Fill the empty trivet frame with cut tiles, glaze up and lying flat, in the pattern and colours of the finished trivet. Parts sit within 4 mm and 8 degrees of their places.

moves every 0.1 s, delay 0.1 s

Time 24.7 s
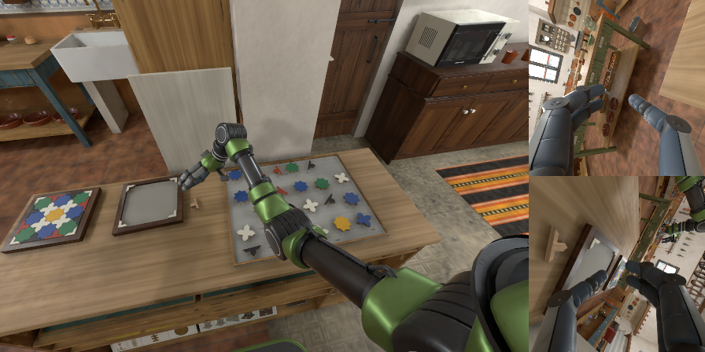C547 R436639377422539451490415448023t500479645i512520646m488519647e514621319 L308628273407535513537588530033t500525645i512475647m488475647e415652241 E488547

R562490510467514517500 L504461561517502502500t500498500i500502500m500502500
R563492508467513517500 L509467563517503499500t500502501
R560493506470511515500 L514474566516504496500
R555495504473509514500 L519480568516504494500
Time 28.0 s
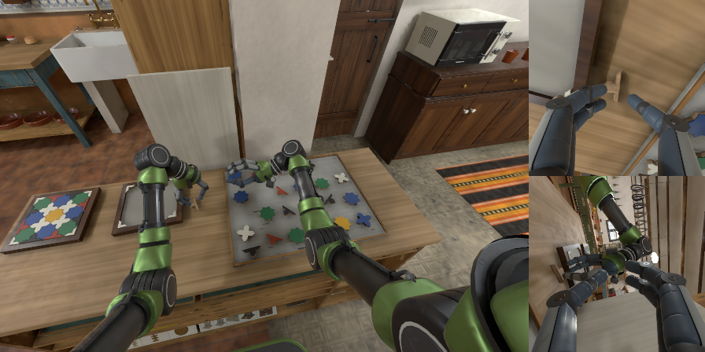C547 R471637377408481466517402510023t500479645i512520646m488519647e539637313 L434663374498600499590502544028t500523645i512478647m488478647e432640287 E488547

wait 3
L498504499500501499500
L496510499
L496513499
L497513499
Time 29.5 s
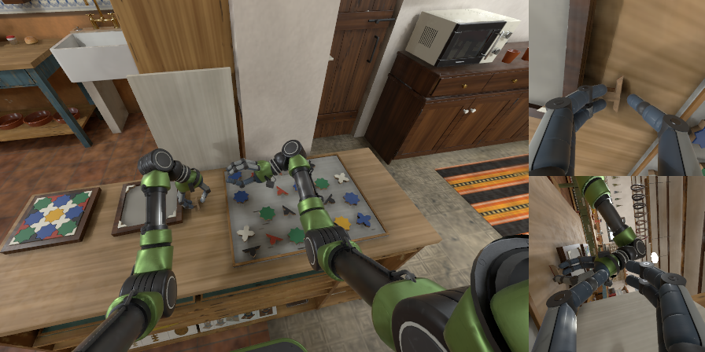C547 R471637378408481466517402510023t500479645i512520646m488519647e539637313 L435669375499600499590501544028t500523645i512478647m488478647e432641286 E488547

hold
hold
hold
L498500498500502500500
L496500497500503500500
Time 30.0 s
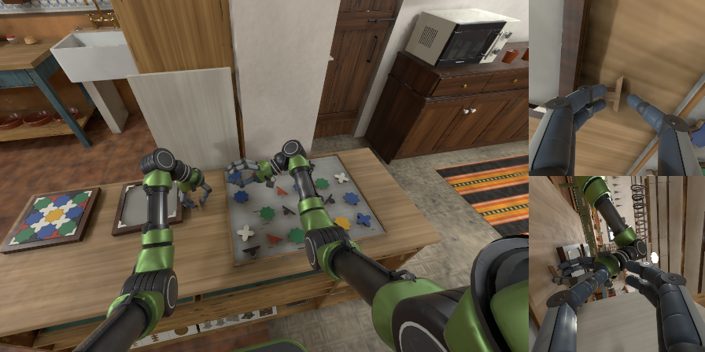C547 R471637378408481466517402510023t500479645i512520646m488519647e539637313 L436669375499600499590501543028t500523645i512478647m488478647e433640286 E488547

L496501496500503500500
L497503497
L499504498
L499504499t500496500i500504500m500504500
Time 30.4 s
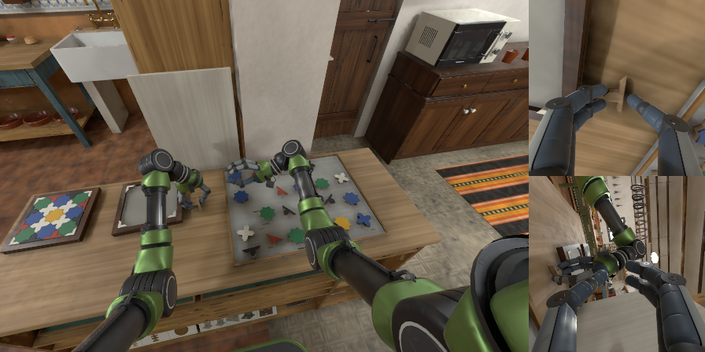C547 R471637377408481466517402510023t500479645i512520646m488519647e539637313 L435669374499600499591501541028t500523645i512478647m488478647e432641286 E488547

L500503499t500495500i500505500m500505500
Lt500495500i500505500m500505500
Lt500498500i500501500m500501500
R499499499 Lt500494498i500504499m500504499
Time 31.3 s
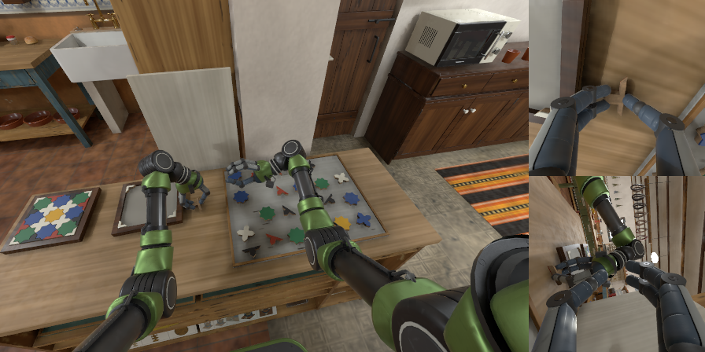C547 R471637378408481466517402510023t500479645i512520646m488519647e539637313 L435670374499600499591501541016t500516644i512483646m488483646e432641286 E488547

L501484500501501500500t500487495
L502482500501501498500
L503481500501501496500i500512496
L504481499501502494500
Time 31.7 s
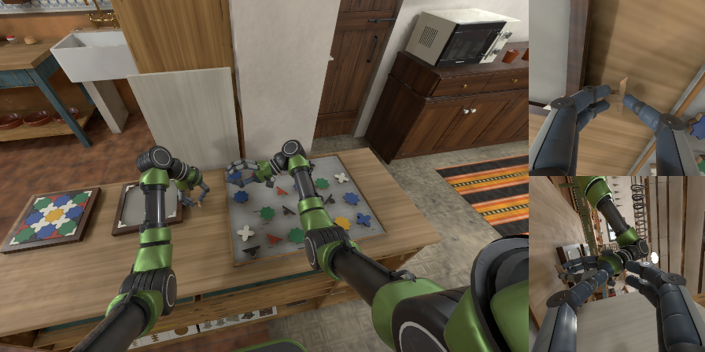C547 R471637377408481466517402510023t500479645i512520646m488519647e539637313 L435665374500600500592500540016t500517644i512484646m488484646e432640287 E488547

L506483498502503492500
L508485497502504489500
L510487496503505486500
L511489496504505483500
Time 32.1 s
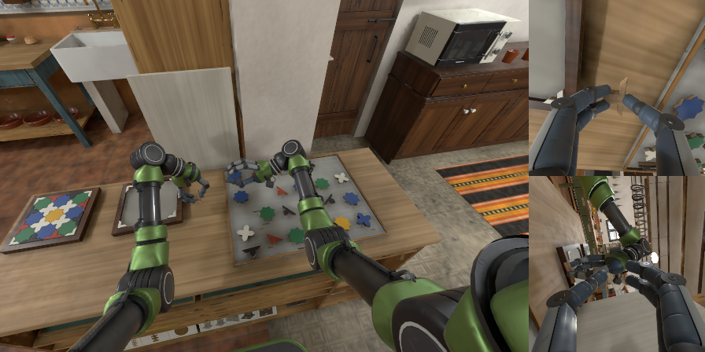C547 R471637377408481466517402510023t500479645i512520646m488519647e539637313 L438660374510600502592490537016t500517644i512484646m488484646e431639288 E488547

L512490495505506481500
L512490494506505479500
L513490493507505477500
L512488492507504475500
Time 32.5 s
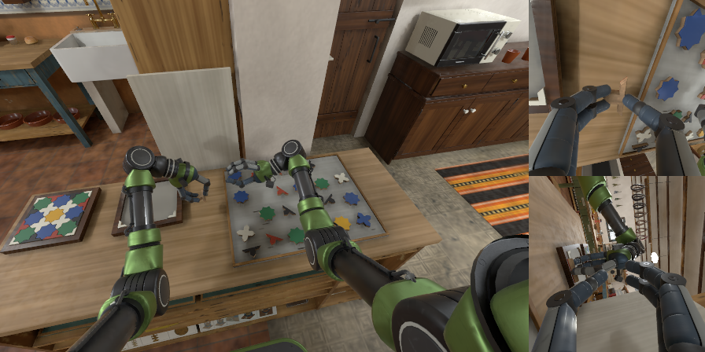C547 R471637377408481466517402510023t500479645i512520646m488519647e539637313 L442657373531595506590469530016t500517644i512483646m488484646e428640286 E488547

L510487492508504473500
R499500498 L507485491508503472500
R497500497 L505483491509501471500
R490500495 L501481491510499470500
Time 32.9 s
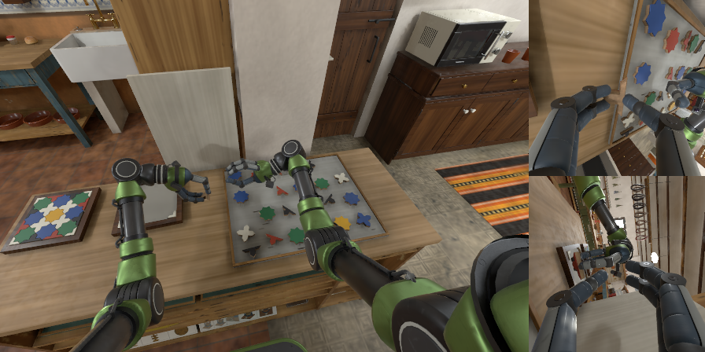C547 R471637377408481466517402510023t500479645i512520646m488519647e539637313 L446652371558580512577441522016t500517644i512483646m488484646e425643282 E488547

R484500493 L497479491510498469500
R476501490 L492477491510496469500
R472502489 L488476491509495470500
R468503487 L485477492508494472500t500488496
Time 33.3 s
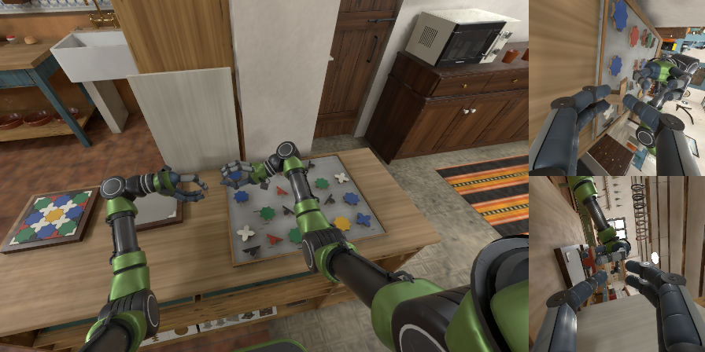C547 R465637375408481466517402510023t500479645i512520646m488519647e538638312 L446644368582554521551416516016t500517644i512483646m488484646e423646275 E488547

R468503487500501499500 L483479493507494474500
R471502488 L484484494506494479500
R475501490 L486487495505495484500
R483501492 L490491496503496489500i500510496m500510496
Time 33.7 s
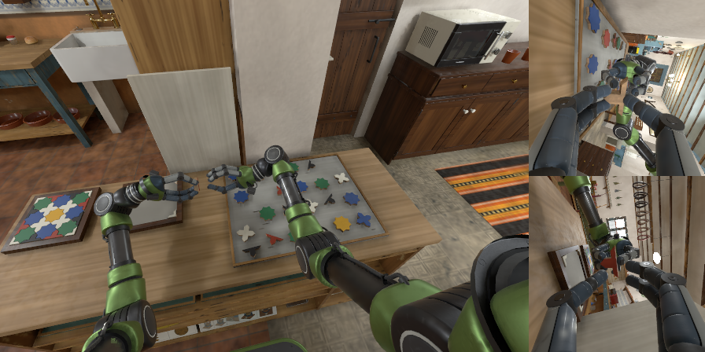C547 R455638372408481467516402510023t500479645i512520646m488519647e534639309 L440637366591527530525404511016t500517645i512484646m488484646e422649270 E488547

R490500495 L494495497502498493500
R496500497 Lt500488495
L500498499t500488496
hold
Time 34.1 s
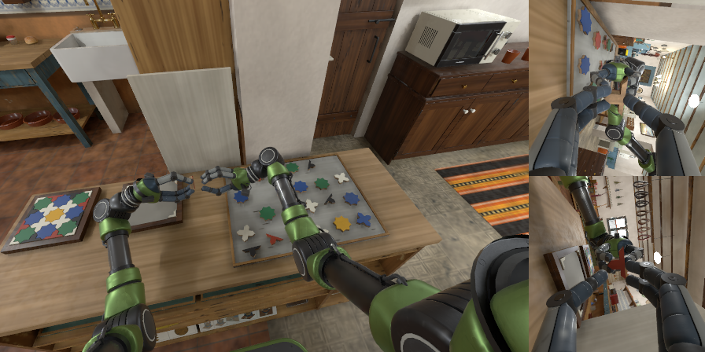C547 R451635374407482468516402509023t500479645i512520646m488519647e532635311 L439632369593519532517402510016t500517645i512484646m488484646e422646272 E488547

hold
hold
hold
L502499499
hold
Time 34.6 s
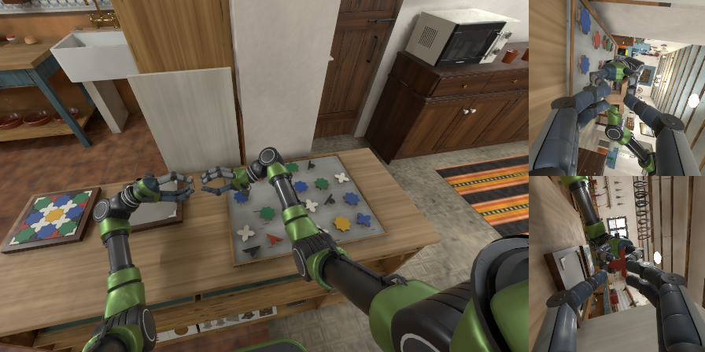C547 R451635374407482468516402509023t500479645i512520646m488519647e531635311 L439632369593519532517402510016t500518645i512484646m488484646e422646272 E488547

hold
hold
hold
R492497496
R485494494499499501500
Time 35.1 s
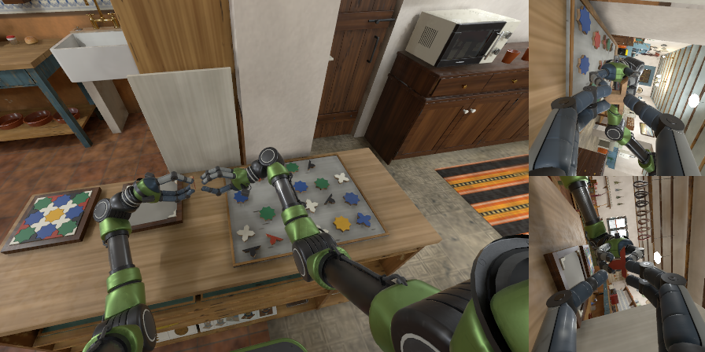C547 R451635374407482468516402509023t500479645i512520646m488519647e531635311 L439632369593519532517402510016t500518645i512484646m488484646e422646272 E488547

R483494493
R487495494
R493497496
R497498498
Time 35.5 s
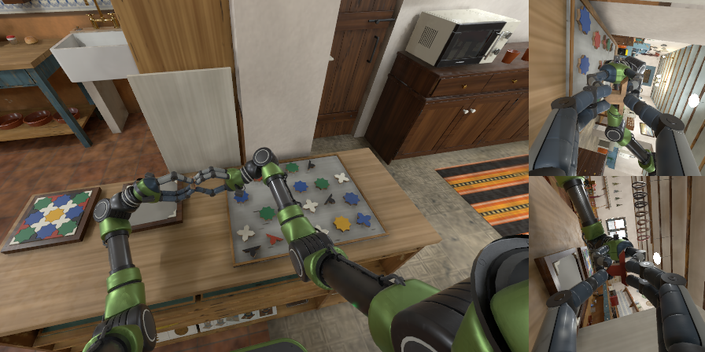C547 R446634372408481467517402510023t500479645i512520646m488519647e529635311 L439632369593519532517402510016t500518645i512484646m488484646e422646272 E488547

hold
hold
Rt500504500i500495500m500495500
hold
Rt500504500m500498500
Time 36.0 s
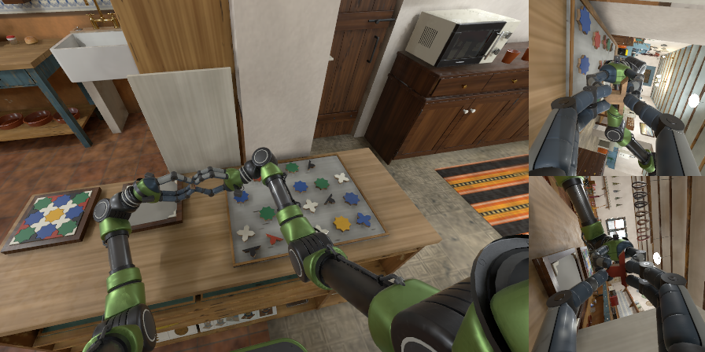C547 R446634372408480467517402510022t500479645i512519646m488519647e529635310 L439632369593519532517402510016t500518645i512484646m488484646e422646272 E488547

Rt500503499i500498499m500496499
Rt500504498i500497498m500495498
Rt500505498i500495498m500494498
hold
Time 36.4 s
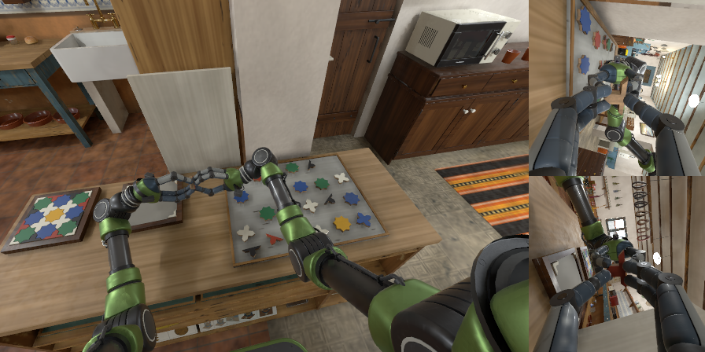C547 R446633372408480467517402510016t500483645i512516646m488517647e529635311 L439632369593519532517402510016t500518645i512484646m488484646e422646272 E488547

Rt500505499m500495499
Rt500506498i500496499m500495498
Rt500507498i500495499m500494498
Ri500494499m500493498
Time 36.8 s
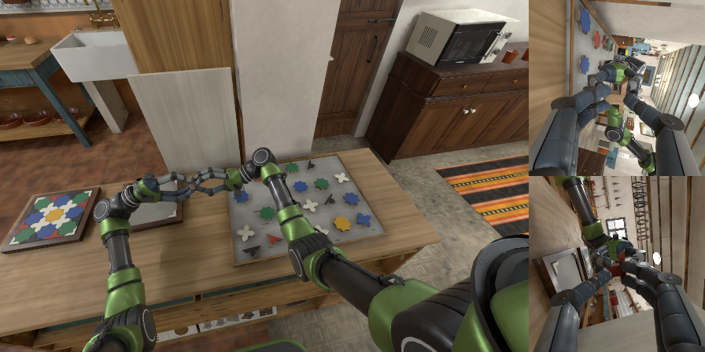C547 R446633372408480467517402510014t500484645i512515646m488515646e529635310 L439632369593519532517402510016t500518645i512484646m488484646e422646272 E488547

Rt500508497i500494498
Rt500509497i500493498m500492498
Rt500510496m500492497
Rt500511496i500492497m500491497 Lt500491497i500507498m500507498
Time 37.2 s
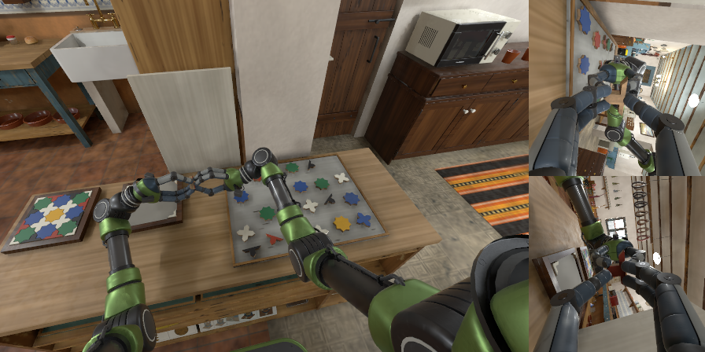C547 R446633372408480467517402510013t500484645i512514646m488514646e529635310 L439632369593519532517402510016t500518645i512484646m488484646e422646272 E488547

Lt500497499i500502499m500502499
Lt500501500i500499500m500499500
Lt500502500i500498500m500498500
Lt500503500i500497500m500497500
Rt500510496 Lt500503500i500497500m500497500
Ri500493497m500492497 Lt500503500
Rt500509496
hold
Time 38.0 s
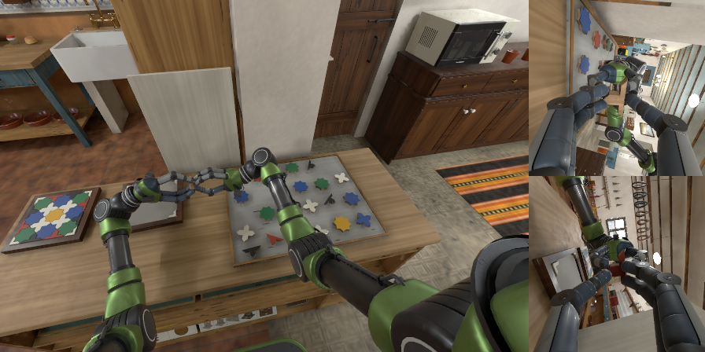C547 R446634372408480467517402510013t500484645i512515646m488514646e529635310 L439632369593519532517402510025t500522645i512480646m488480646e422646272 E488547

hold
L500499499
Rt500511496i500492497m500491496 L497499498i500499500m500499500
L493498496
Ri500491497 L487496494t500501500i500498500m500498500
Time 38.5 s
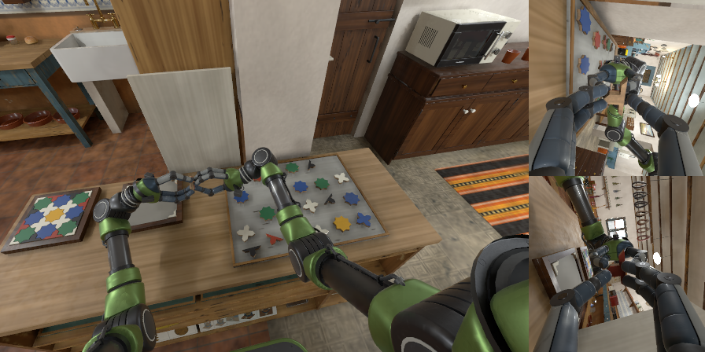C547 R446633372408480467517402510013t500484645i512515646m488514646e529635310 L438632369593519532517402510027t500523645i512479646m488479646e422646272 E488547

L481494492
L474491495502497502500
L469487499503495504500
L462484503505492507500
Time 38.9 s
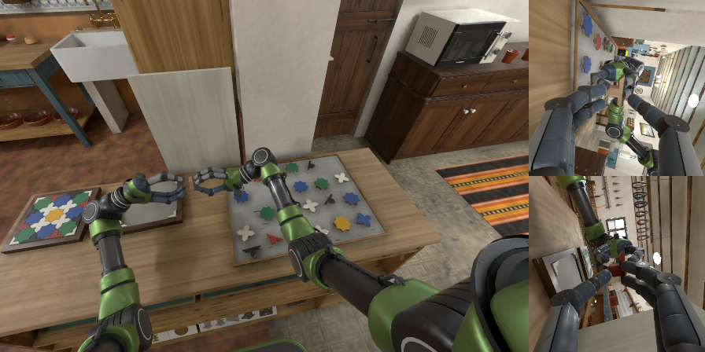C547 R446633372408480467517402510013t500484645i512515646m488514646e529635310 L431630368592519534517402509029t500524645i512477646m488477646e419645272 E488547

L456481504507489510500t500505500i500495500m500495500
L447479504509486516500t500513500i500487500m500487500
L440479503511483521500t500521500i500479500m500479500
R500499499 L430478500513480528500t500525500i500474500m500474500
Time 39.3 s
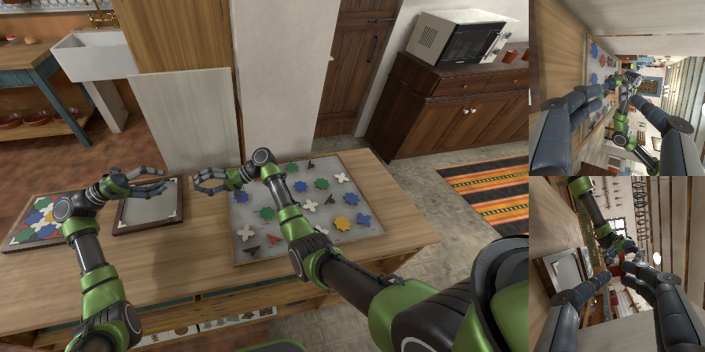C547 R445637368408480466517402511013t500484645i512515646m488515646e529639308 L415628366583527548529404504045t500532645i512470646m488470646e414647269 E488547

R499499499501500500500 L422478497513477533500t500527500i500473500m500473500
R497499498503499499500 L414478491513474538500t500527500i500472500m500472500
R493499497506499498500 L409479485512473542500t500522500i500480500m500480500
R488500496509498496500 L405478477511472546500i500489500m500489500
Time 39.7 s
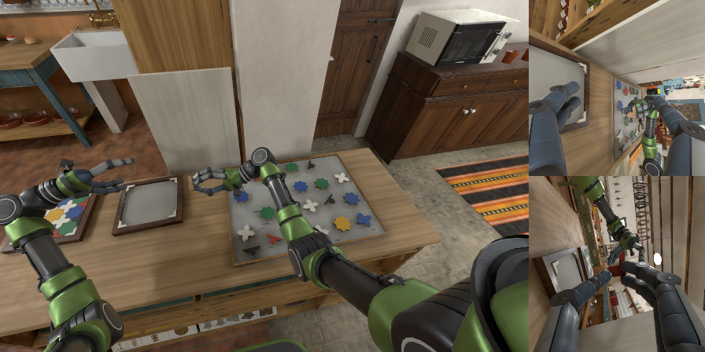C547 R444637368408482466516402509014t500484645i512515646m488515646e529638308 L388622366553544572562422503111t500565646i512436647m488436647e405643268 E488547

R482501496513496495500 L402478468509472548500t500507499i500493499m500493499
R476502495518495493500 L401477457506472550500
R470504494522493491500 L402476447502472551500i500497500
R466505493526492489500 L406476436498472551500m500499500
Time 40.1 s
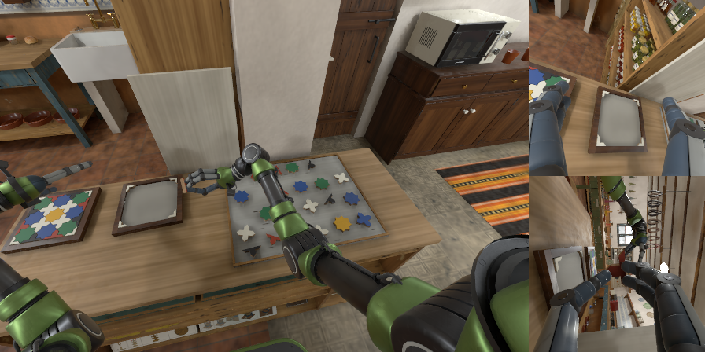C547 R438635371408493460510401494014t500484645i512515646m488515646e525633312 L354611361501551586591464520126t500575645i512427646m488427646e396638267 E488547

R464507492529490488500 L412478427494472549500
R463509492531489487500 L420481418490473547500
R464511492532488486500 L429484411486475544500
R466512492532487485500 L441489406482476541500
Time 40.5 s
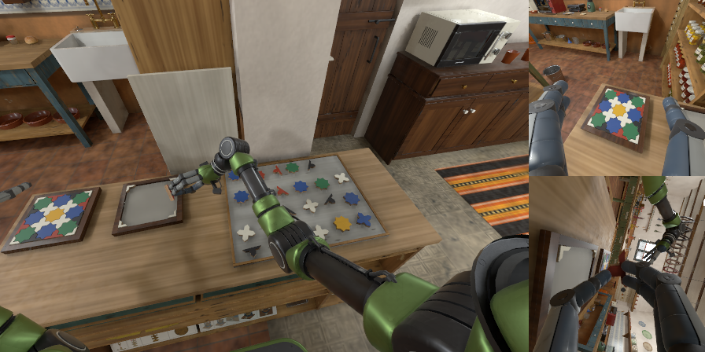C547 R426638368415521452499407463014t500484645i512515646m488515646e517627314 L323604337448540576585518549126t500575645i512426647m488426646e392638259 E488547

R468512492532486485500 L451495404479478536500
R471513492532485484500 L463504403476479531500
R474514493531485484500 L473512405474481525500
R477514493530484483500 L484522408472482519500
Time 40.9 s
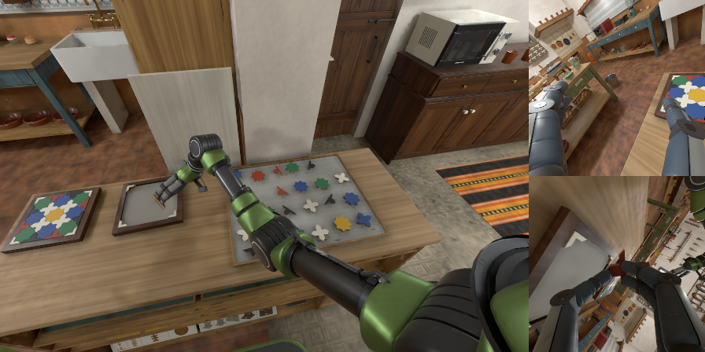C547 R416644366430553452493428431014t500484645i512515646m488515646e506621314 L305603305418526551555560557126t500575645i512426647m488426646e394642250 E488547

R480514493529484482500 L493532412471484514500
R483513493529483481500 L503543418471487508500
R485512493529482480500 L511554424471489502500
R488512492528481479500 L521565432473492496500
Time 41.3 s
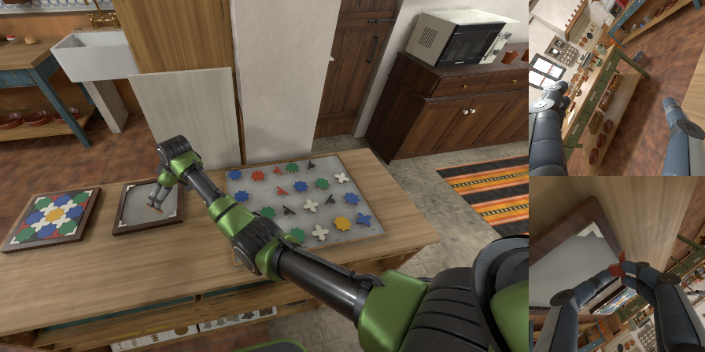C547 R409649365452580463496456410014t500484645i512515646m488515646e496616310 L302614276407524528535584541126t500575645i512426647m488426646e403648242 E488547

R490510492526481479500 L529575439474494490500
R493509493524483480500 L540586448476497485500
R494507493521484481500 L549595456478499481500
R496504494518486484500 L561604464481502476500
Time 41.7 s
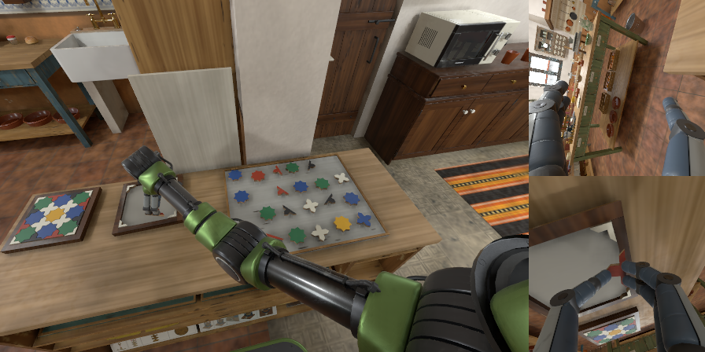C547 R406654364480596481508483402014t500484645i512515646m488515646e487612305 L311639255409540514542589517126t500575645i512426647m488426646e419653237 E488547

R497503494515488486500 L572608471484503473500
R499502496511491490500 L582608478488505470500
R500500497508494492500 L588604484490505470500
R500500498 L589592490493505471500
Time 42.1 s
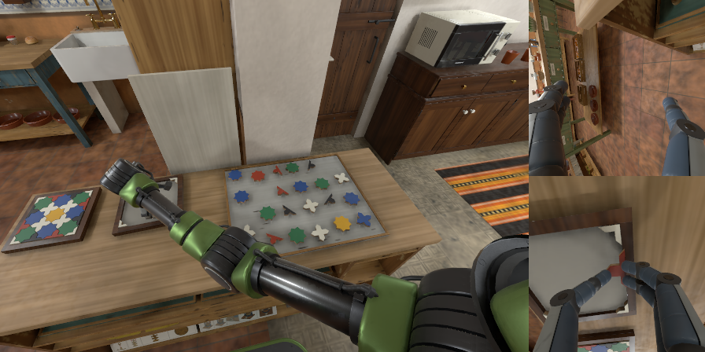C547 R405655362497600496520496402014t500484645i512515646m488515646e482610300 L334675246426567507567575499126t500575645i512426647m488426646e441656234 E488547

R501499498502498498500 L585579494495505473500
R501500499501499499500 L572561496497504478500
L558546498498503482500
L541530499499502488500
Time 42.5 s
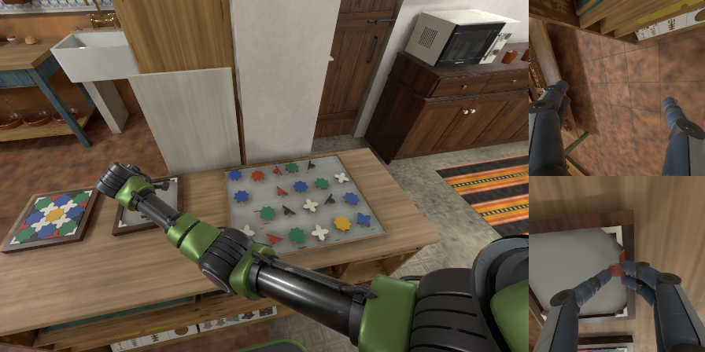C547 R405655362501600498522498402014t500484645i512515646m488515646e481610299 L361702243448585506585552491126t500575645i512426647m488426646e459654232 E488547

L526518499499501492500
L514508499
hold
hold
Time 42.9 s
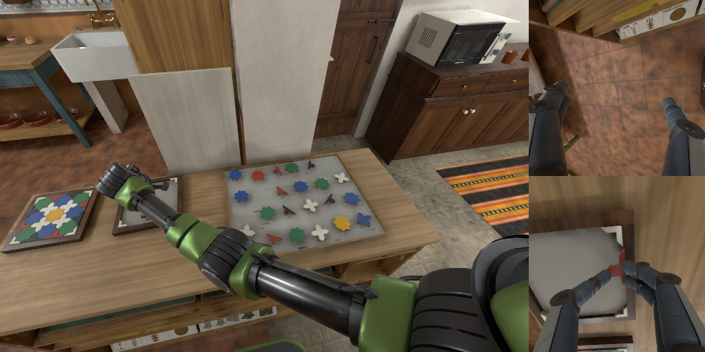C547 R405655362501600499522498402014t500484645i512515646m488515646e481610299 L370708243456590505589544489126t500575645i512426647m488426646e464653232 E488547

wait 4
R502498499
hold
hold
hold
R500503500
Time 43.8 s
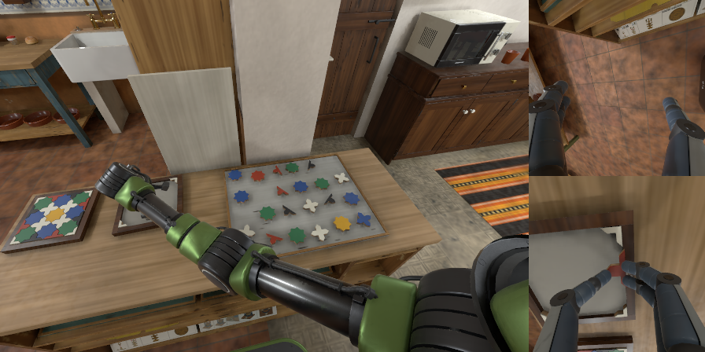C547 R405655362501600498522498402014t500484645i512515646m488515646e481610299 L370708243456590505589544489126t500575645i512426647m488426646e464653232 E488547

R499507500500501501500
R499510500
R500510499
R500508499
